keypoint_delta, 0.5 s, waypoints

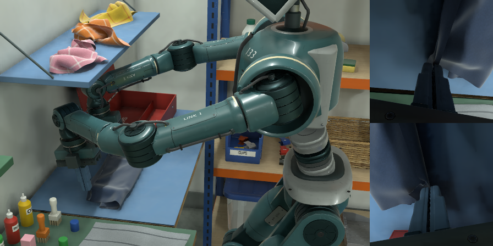R -235 751 1411, 17 99 -3, -97 17 17, 1. L -270 750 1202, 16 99 -3, 97 -16 -18, 2. Base. Camera 799, 0 42 91, 100 0 0

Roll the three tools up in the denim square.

R491520501503499501512499499 L490521502514496497505500498 B500500500
